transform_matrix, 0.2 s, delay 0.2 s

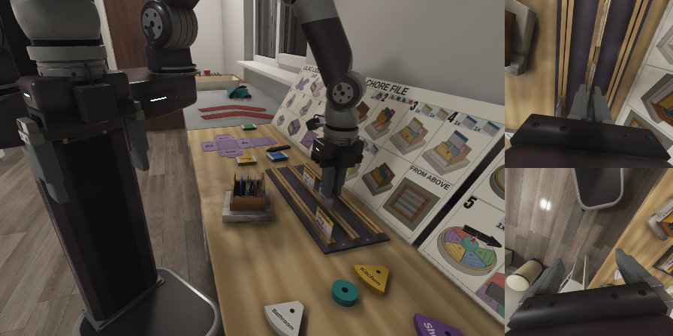R 323 -137 979, 0 0 -100, 0 100 0, 94. L 479 267 822, -1 1 -100, 59 81 0, 13. Base. Camera 665 -261 1140, -55 71 -44, 79 62 0
right matrix: -1.000 0.000 -0.002 0.323 0.000 1.000 -0.001 -0.137 0.002 -0.001 -1.000 0.979; gripper: 0.094
left matrix: -0.807 0.591 -0.005 0.479 0.591 0.807 0.006 0.267 0.007 0.002 -1.000 0.822; gripper: 0.013
base: 0.000 0.000 0.000

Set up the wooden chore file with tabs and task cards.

right matrix: -1.000 0.000 -0.001 0.322 0.000 1.000 -0.001 -0.137 0.001 -0.001 -1.000 0.979
left matrix: -0.807 0.591 -0.004 0.479 0.590 0.807 0.006 0.267 0.006 0.003 -1.000 0.822; gripper: 0.000
